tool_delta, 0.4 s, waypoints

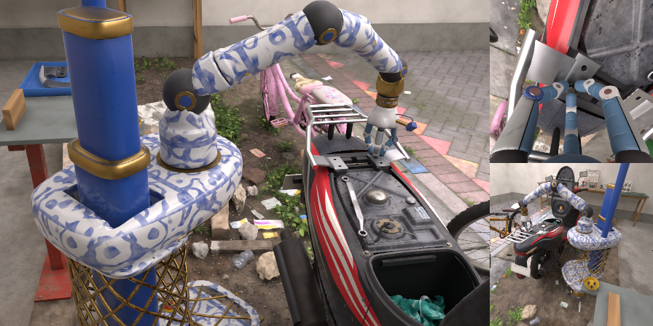R 406 652 1256, -1 100 0, -98 -1 -18, 12, tips 0 -13 147, 13 7 147, -13 7 148. Base. Camera 705, 1 49 87, 100 -3 0

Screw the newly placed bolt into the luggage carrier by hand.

R501501501500500527488t500507496i492495495m509495494 B500500500
